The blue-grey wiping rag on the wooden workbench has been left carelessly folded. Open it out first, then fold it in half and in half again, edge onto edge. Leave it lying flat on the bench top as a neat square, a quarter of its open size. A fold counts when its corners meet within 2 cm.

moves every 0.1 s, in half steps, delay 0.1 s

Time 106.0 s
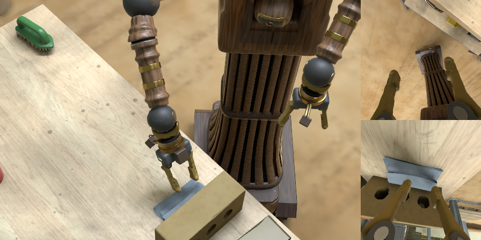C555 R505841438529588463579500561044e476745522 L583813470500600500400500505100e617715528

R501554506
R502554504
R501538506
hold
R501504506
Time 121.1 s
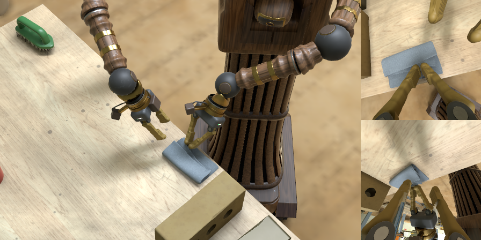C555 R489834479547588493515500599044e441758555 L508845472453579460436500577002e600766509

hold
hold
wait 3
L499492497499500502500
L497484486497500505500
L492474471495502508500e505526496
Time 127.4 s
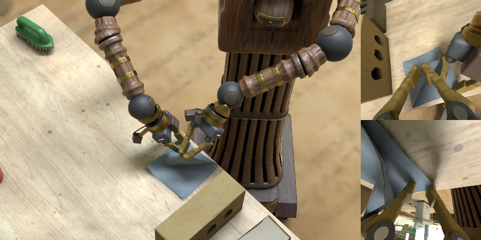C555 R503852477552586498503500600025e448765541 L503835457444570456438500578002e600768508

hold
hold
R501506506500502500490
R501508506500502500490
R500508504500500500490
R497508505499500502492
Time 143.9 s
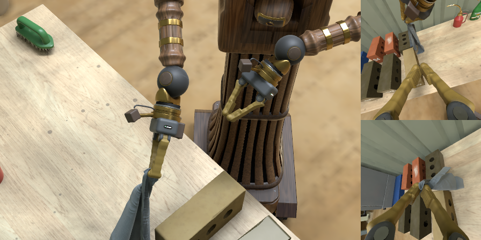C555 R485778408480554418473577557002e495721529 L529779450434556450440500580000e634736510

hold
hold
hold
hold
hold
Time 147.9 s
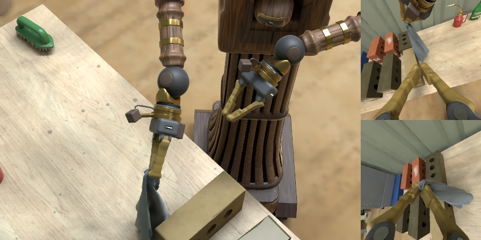C555 R485778408480554418473577557002e495721529 L529779450434556450440500580000e634736510

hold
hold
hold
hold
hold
R506492516498506496500 L501504513499500502506
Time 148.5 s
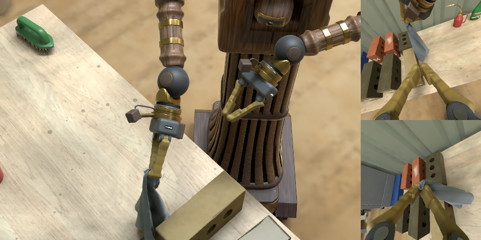C555 R485778408480554418473577557002e495721529 L529779450434556450440500580000e634736510

R508484521498514489500 L503508518499500502508
R508472529497524482500 L502512523498500503500
R509468534496530476500 L503514525495500504504
R508464536497534472500 L502518527495500504500
R510462537497536472500 L501518529496500507503
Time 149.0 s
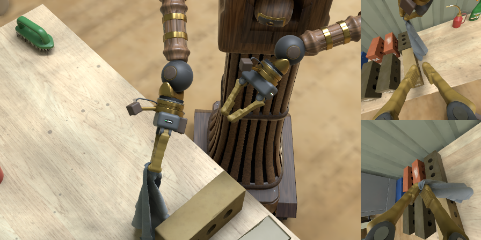C555 R486773411475555420490580559002e498716532 L529781452433554449440500580010e636737510

R508460536498536470500 L503518528496500507500
R510462537498536470500 L502518527496500507503
R508462536498536470500 L502520527497500505500
R507462538495536471500 L499520528497502505504
R507462538495536471500 L500520526497502505500
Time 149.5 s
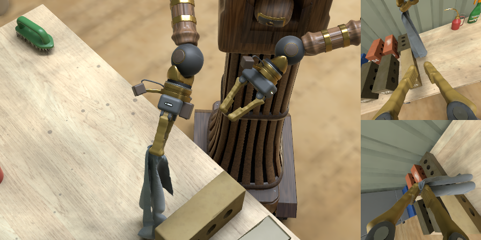C555 R487766418467560427523580556002e500712537 L529784457430549448440500580018e639742508

R508464539497536472500 L500522526496500507503
R510466540498536470500 L500524526496500507500
R510470540498536470500 L499524528496500507503
R509472541496536469500 L498524525494502506500
R511476543497536472500 L498524525494500506500
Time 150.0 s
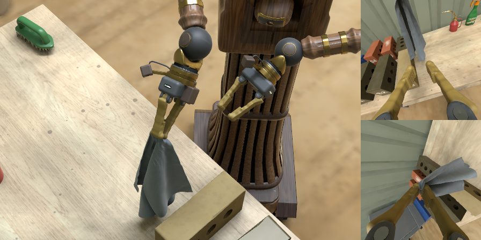C555 R488759425463566435553573544002e502708541 L529789461428544446440500580025e642750506

R511476543498536470500 L498526525494500506500
R511480543498536470500e503520473 L497528524496500507505
R511482543498536470500 L495526523496502507500
R511484543498536470500 L495528523496502507500
R512484544498536470500 L495528523496502507500
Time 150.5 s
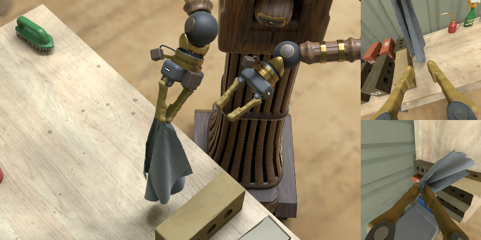C555 R490755433462573443577559525002e503705545 L528794465426539445441500581030e643760503

R514486545496536469500 L498530522495500508504
R513486546495536471500 L496530521495500508500
R513490546498536470500 L495532523493500507500
R513490546498536470500 L492532523494502506500e502604501
R513492546498536470500 L491532525493502507505e505666515
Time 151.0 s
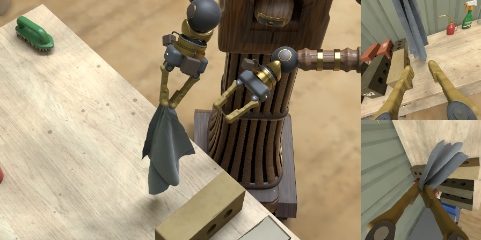C555 R493752441465580451591541502002e504703549 L527801469424533444441500581034e644773502

R513492546498536470500 L492532523495502508500e493724541
R513490546498536470500 L495532523495500508500e472756577
R515490547498536470500 L496532521495500508500e441762619
R513490546496536469500 L498534518493498507504e410746656
R515492547497534472500 L499536516493498507500e385706680
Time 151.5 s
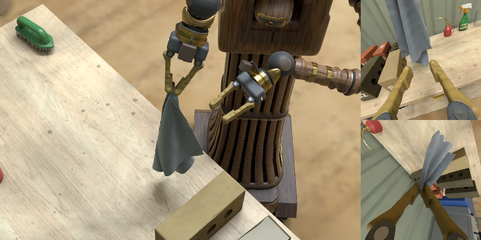C555 R496751450471586458595520476002e504700554 L525807474421527445443500582042e636823519

R514492545497534472500 L502538515493498507500e379650679
R512492541497530475500 L502534515e403590640
R512492534498526477500 L501526513497498505500e436546589
R507496523500516486500 L499514509e467516541
hold
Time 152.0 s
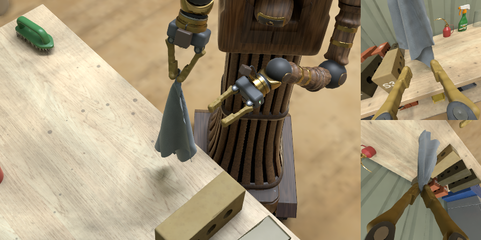C555 R499749457479590462589502455002e503698559 L525814476420522444442500582043e618844548

R500498507
R501498506
hold
hold
hold
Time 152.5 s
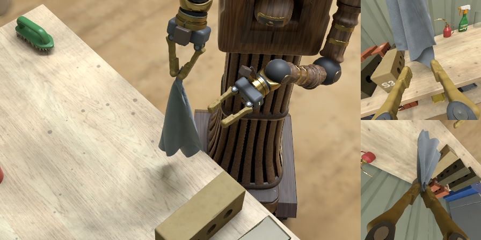C555 R499749458480590462589500454002e503698560 L525814476420521443442500581043e618845549

R500498504498502499500
L498498506e496494488
Le492494490
R501498506500500500500
hold
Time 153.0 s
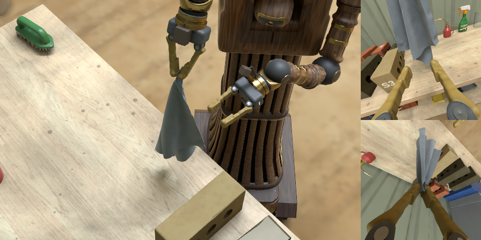C555 R499749458480590462588500453002e503698560 L525814476420521443442500581043e617845550

hold
hold
hold
hold
hold
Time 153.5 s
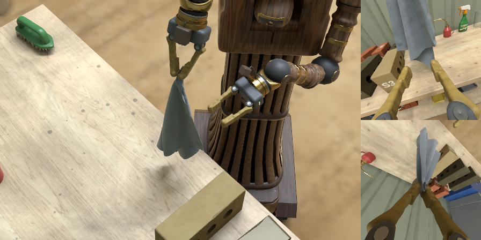C555 R499749458480590462588500453002e503698560 L525814476421521443442500581043e617845550

R500500504
hold
hold
hold
hold
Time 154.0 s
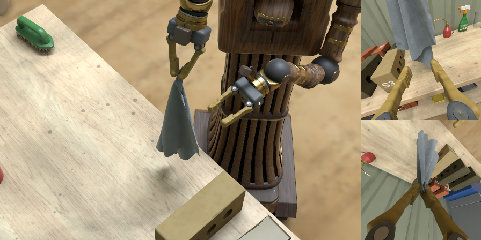C555 R499749458480590462588500453002e503698560 L525814476421521443442500581043e617845550

hold
hold
hold
hold
hold
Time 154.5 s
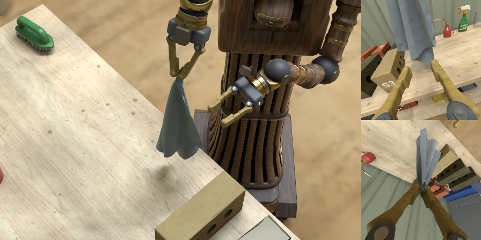C555 R499749458480590462588500453002e503698560 L525814476421521443442500581043e617845550

hold
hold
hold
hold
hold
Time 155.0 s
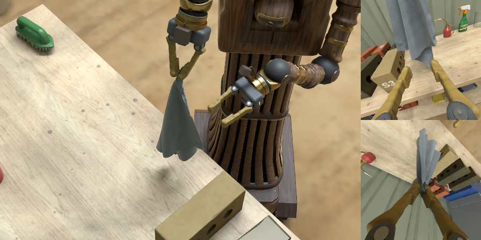C555 R499749458480590462588500453002e503698560 L525814476421521443442500581043e617845550

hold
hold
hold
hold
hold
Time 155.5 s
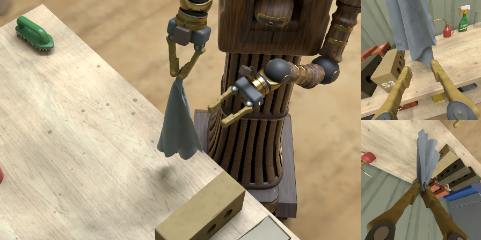C555 R499749458480590462588500453002e503698560 L525814476421521443442500581043e617845550

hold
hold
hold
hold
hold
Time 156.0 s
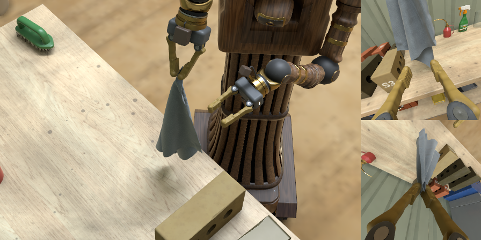C555 R499749458480590462588500453002e503698560 L525814476421521443442500581043e617845550

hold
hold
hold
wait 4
R500498504500492500500 L497500505497500505500
R501498503500484500500 L495500504495500508500
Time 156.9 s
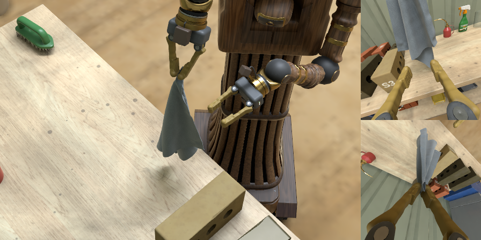C555 R499749458480590462589500454002e503698560 L525814476420520443442500581043e617845550

R501498503500474500500 L493500503490500512500
R501498503500468500500 L493500503486500517500
R499498502500466500500 L492500502485500519500
R499498502500464500500 L494500501485500519500
R501498503498464499500 L494500501485500519500
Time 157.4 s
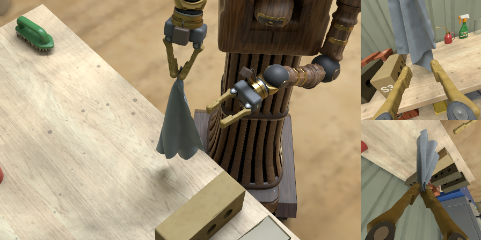C555 R499749457489591459597500474002e496699561 L524814475419506442442500581043e618847554

R501498503498462499500 L494500501484502521500
R501498503498462499500 L493500503484502521500
R501498503499462502500 L493500503487502520500e509496482
R499500502499464502500 L493500503487500520500
R501498503500464500500 L494498501487500520500
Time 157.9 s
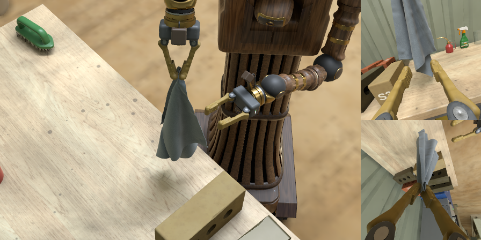C555 R499749457500590457600500501002e488701561 L523814475419488443442500582043e620848556

R500498504500464500500 L493498503484500521500
R501498503500464500500 L494498501484500521500
R501500503500464500500 L493500503484500521500
R501498503500464500500e476538442 L494500501485500519500
R500498504500464500500 L493500503485500519500e516474441
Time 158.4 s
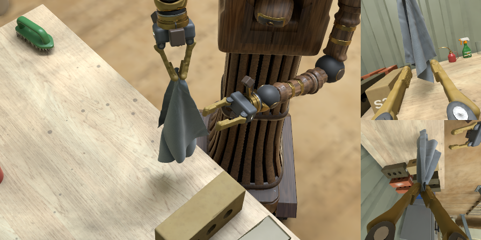C555 R499749456511590459596500527002e480705559 L521814474422470444442500581043e622847553

R500498504500464500500 L496500502485500519497
R500500504500464500500 L497500501485500519500
R500498504500462500500 L497500501485500519500e508464429
R500500504500462500500 L496498502487502520500
R500498504500464500500 L496498502487500520500
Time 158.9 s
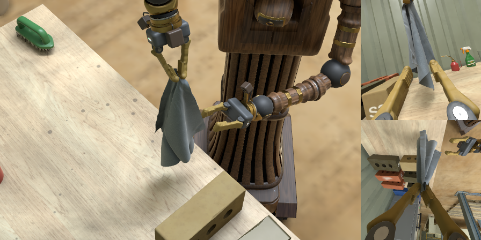C555 R499749456522590463585500552002e474710555 L520815474428454448442500581040e625843544

R500500504500464500500 L495498504487500520500e481464445
R501498506500464500500 L495498504485500519500
R501498506500468500500 L495498504486500517500
R501500506500474500500 L498498503490502512500e474468459
R500500507 L500498504495502508500
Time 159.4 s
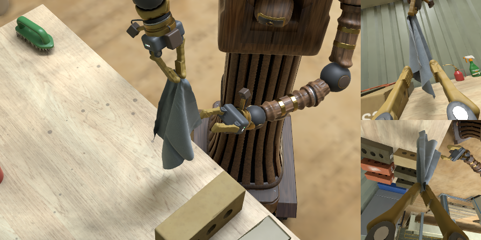C555 R499749456530591470570500571002e472714551 L519815473435440453442500581040e622839538

hold
R500498507 L501498506499500502500
hold
L500498504
hold
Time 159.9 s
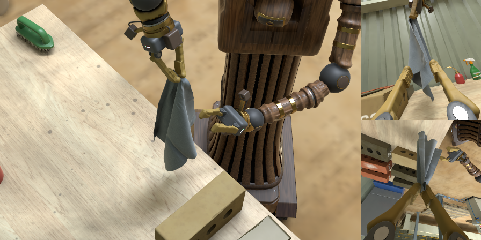C555 R499749456531591471568500573002e472714551 L520815473436438454442500581040e621838536

hold
hold
hold
hold
hold
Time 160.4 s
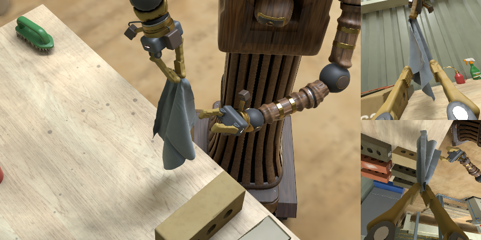C555 R499749456531591471568500573002e472714551 L519815473436438454442500581040e621838536

hold
hold
hold
hold
hold
